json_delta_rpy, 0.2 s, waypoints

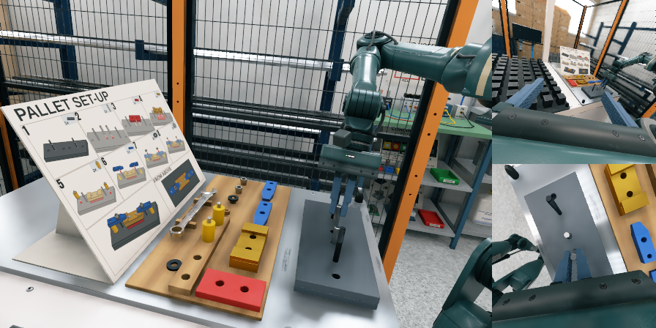R 312 -308 80, 26 21 -94, 64 -77 0, 10. L 439 278 287, 31 -95 -7, -95 -31 3, 110. Base. Camera 751 78 376, -46 -81 -37, -88 46 8

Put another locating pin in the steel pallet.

{"right": {"position": {"x": -0.9, "y": -0.5, "z": -3.0}, "grip": 0.06}, "left": {"position": {"x": 0.0, "y": 0.1, "z": 0.0}}}
